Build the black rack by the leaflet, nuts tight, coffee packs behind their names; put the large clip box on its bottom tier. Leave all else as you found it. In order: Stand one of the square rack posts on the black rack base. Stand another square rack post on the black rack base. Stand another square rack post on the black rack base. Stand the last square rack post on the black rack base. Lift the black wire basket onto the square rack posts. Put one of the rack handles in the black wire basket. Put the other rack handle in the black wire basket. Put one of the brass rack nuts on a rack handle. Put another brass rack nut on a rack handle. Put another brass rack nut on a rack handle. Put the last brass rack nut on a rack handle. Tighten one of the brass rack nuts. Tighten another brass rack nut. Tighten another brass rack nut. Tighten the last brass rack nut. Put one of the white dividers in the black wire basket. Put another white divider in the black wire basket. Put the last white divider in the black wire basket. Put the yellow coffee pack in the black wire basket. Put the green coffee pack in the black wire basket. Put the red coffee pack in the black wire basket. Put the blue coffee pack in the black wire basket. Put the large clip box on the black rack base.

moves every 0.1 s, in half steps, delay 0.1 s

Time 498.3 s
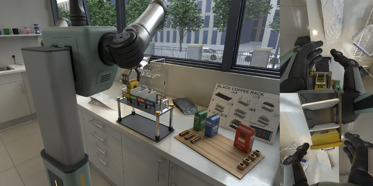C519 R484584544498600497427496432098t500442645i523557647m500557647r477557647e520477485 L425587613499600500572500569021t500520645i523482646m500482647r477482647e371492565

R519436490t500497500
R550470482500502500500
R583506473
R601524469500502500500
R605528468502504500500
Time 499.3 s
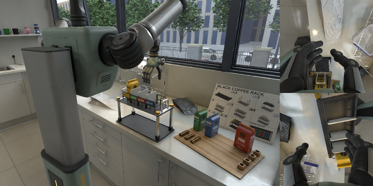C519 R522579533498600498424497435103t500439645i523559647m500560647r477560647e542474466 L425587612499600500572500569021t500520645i523482646m500482647r477482647e371492565

R603528468e557550466
R603528466502502498500e549546466
R601526467502502498500e541544467
R599526467500504498500e535544470
R599526467
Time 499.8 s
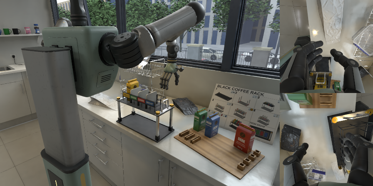C519 R550587525498600499423498437103t500439645i523559647m500560647r477560647e556486456 L425587612499600500572500569021t500520645i523482646m500482647r477482647e371492565

R599526469502502498500e524534477
R599528469502502498500e522540481
R601528467500504498500e515534488
R599526469e511534493
R595530469502502498500e512542497
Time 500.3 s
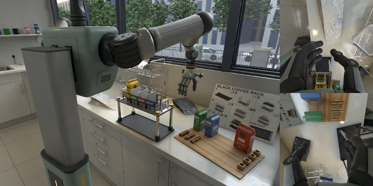C519 R578595517499600499421498439103t500439645i523559647m500560647r477560647e563496449 L425587612499600500572500569021t500520645i523482646m500482647r477482647e371492565

R583538473502502498500
R558556479e504554516
R533570488502502498500e502562518
R511566493e501550512
R502550496502502500500e496536515
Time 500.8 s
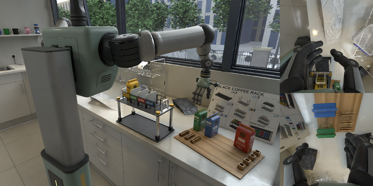C519 R597607511499600500420499440103t500439645i523559647m500560647r477560647e566509449 L425587612499600501572500569021t500520645i523482646m500482647r477482647e371492565

R498526498e497516512
Re495510511
hold
hold
hold
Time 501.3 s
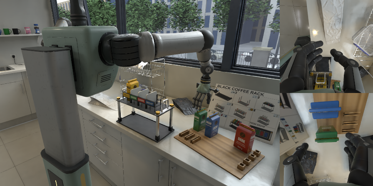C519 R598616511499600501419500441103t500439645i523559647m500560647r477560647e566513450 L425587612499600500572500569021t500520645i523482646m500482647r477482647e371491565

hold
R496498498
R494498499
hold
hold
R496520498500502500500
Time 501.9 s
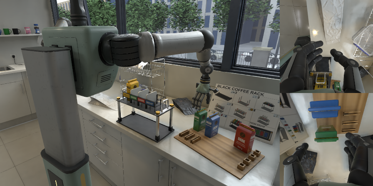C519 R597616511499600501419500441103t500439645i523559647m500560647r477560647e566513449 L425587612499600500572500569021t500520645i523482646m500482647r477482647e371491565

R494544499
R496560498
R498560498
R498552498
R500536498
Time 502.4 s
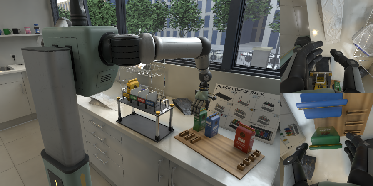C519 R597629511499600500419499442103t500439645i523559647m500560647r477560647e565521452 L425587612499600500572500569021t500520645i523482646m500482647r477482647e371491565

R498518496
hold
hold
Rt500503500i500499500m500499500
Rt500507500i500496500m500496500r500496500
Rt500510500i500492500m500492500r500493500
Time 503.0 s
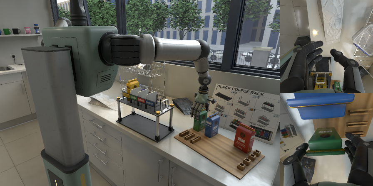C519 R597633511499600501419500442102t500440645i523559647m500560647r477560647e564524453 L425587612499600500572500569021t500520645i523482646m500482647r477482647e371491565

Rt500511500i500489500m500490500r500490500
Ri500489500m500489500r500489500
Ri500489500m500489500r500489500
Rt500492500i500495500m500489500r500489500
Rt500497500i500499500m500500499r500501500
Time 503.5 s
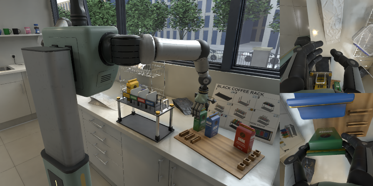C519 R597633511499600501419500442081t500449645i523548647m500548647r477548647e564524453 L425587612499600500572500569021t500520645i523482646m500482647r477482647e371491565

Rt500506501i500499500m500499500r500500499
Rt500517500i500495500m500499500r500500499
Rt500517500i500493500m500494500r500494500
R498486496t500518499i500487499m500487499r500488500
R498472496i500486499m500486499r500487500
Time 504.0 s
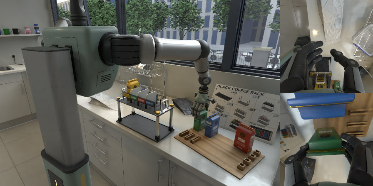C519 R597633511499600501419499442080t500449645i523546647m500546647r477546646e564524453 L425587612499600500572500569021t500520645i523482646m500482647r477482647e371491565

R500466498
R500470496m500488499r500489499
R498480496t500518499i500488499r500490499
hold
hold
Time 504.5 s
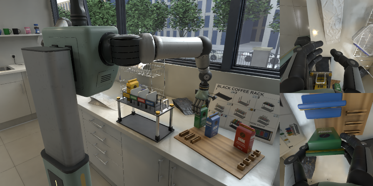C519 R597627511499600501419500442079t500448645i523545647m500545647r477544647e565520451 L425587612499600500572500569021t500520645i523482646m500482647r477482647e371491565

hold
R500472498
R498446498
R496420498
R490406499498500500500e496444500
R482402502
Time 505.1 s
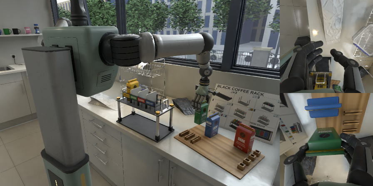C519 R597617511499600501419500442079t500448645i523545647m500545647r477544647e566514449 L425587612499600500572500569021t500520645i523482646m500482647r477482647e371491565

R470408503
R458416507
R449420510498498500500
R437430509498496502500
R423434513500494502500e488456501
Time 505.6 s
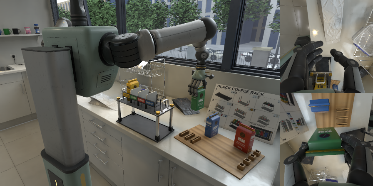C519 R590595513499600500419499441079t500448645i523545647m500545647r477544647e565500446 L425587612499600500572500569021t500520645i523482646m500482647r477482647e371492565

R415440514e483450506
R409444516500496500500e477450515
R407446516500494502500e474452519
R407446516500494502500e474456521
R407446516500494502500e468452524
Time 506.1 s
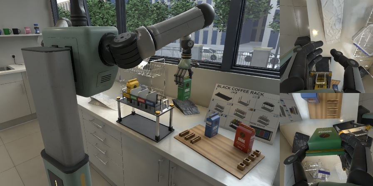C519 R565577518499600500422499437079t500448645i523545647m500544647r477544647e561487446 L425587612499600500572500569021t500520645i523482646m500482647r477482647e371492565

R409446516e465454526
R409446516500496500500e461454527
R409446516500494502500e457452529
R405444515498494502500e457458529
R407446514500496502500e459466529
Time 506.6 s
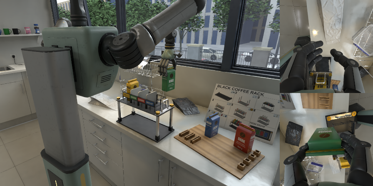C519 R540563523498600500425499434079t500448645i523545647m500544647r477544647e552473450 L425587612499600500572500569021t500520645i523482646m500482647r477482647e371492565

R407446516500496502500e449456526
R411444516500494502500e445456526
R409444514500494500500e447466528
R411448514500496500500e451476530
R415456514500496502500e449476528
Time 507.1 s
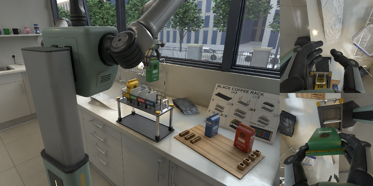C519 R515549528498600499428498430079t500448645i523545647m500544646r477544647e538462457 L425587612499600500572500569021t500520645i523482646m500482647r477482647e371492565

R425472512500496502500e453480525
R447504508500496502500e473500527
R464538504e495520529
R484570498e513534531
R496586496e520542532
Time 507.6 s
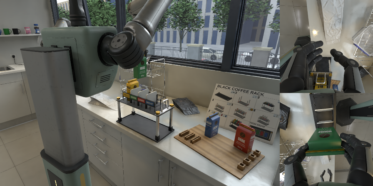C519 R496547531498600499431497428079t500448645i523545647m500544647r477544647e530460463 L425587612499600500572500569021t500520645i523482646m500482647r477482647e371492565

R502572496
R501550494
R499524494
hold
hold
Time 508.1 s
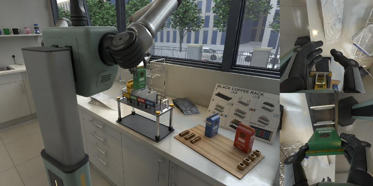C519 R496564531497600498431497428079t500448645i523545647m500544647r477544647e534468469 L425587613499600500572500569021t500520645i523482646m500482647r477482647e371492565

hold
hold
hold
hold
R504496496
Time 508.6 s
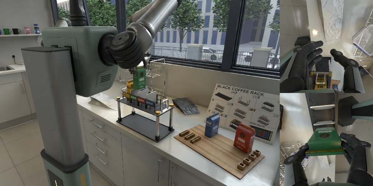C519 R496564531497600499431497428079t500448645i523545647m500544646r477544647e534468469 L425587613499600500572500569021t500520645i523482646m500482647r477482647e371492565

hold
hold
hold
R500518496502498498500
R499542494504496496500
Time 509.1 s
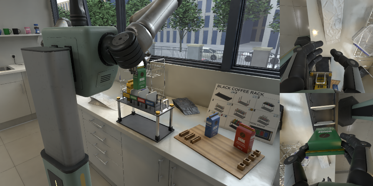C519 R496564531497600499431497428079t500448645i523545647m500544646r477544647e534468469 L425587612499600500572500569021t500520645i523482646m500482647r477482647e371492565

R499562492504498498500
R499574494
R500576496e503542528
R500570496e501538526
R500550496e500530520
